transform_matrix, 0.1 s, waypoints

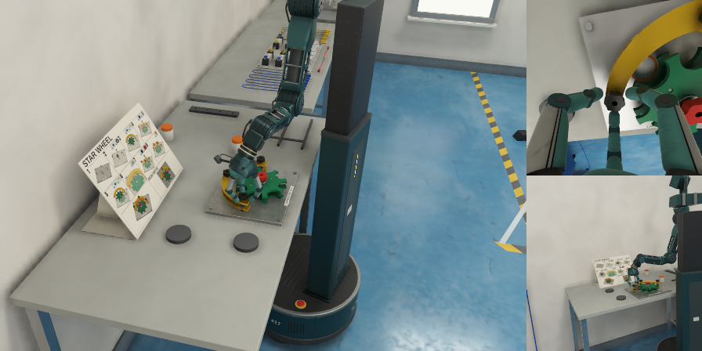R 62 430 72, 0 -1 -100, -38 -92 1, 40, tips 0 -28 152, 25 14 152, -24 14 152. Base. Camera -635 1573 1053, 40 -73 -56, -87 -49 2
matrix: 0.924 -0.383 0.000 0.062 -0.383 -0.924 -0.006 0.430 0.002 0.006 -1.000 0.072; gripper: 0.040; thumb: 0.000 -0.028 0.152; index: 0.025 0.014 0.152; middle: -0.024 0.014 0.152
base: 0.000 0.000 0.000

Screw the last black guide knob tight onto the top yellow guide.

matrix: 0.989 -0.149 0.000 0.063 -0.149 -0.989 0.003 0.431 -0.001 -0.003 -1.000 0.072; gripper: 0.039
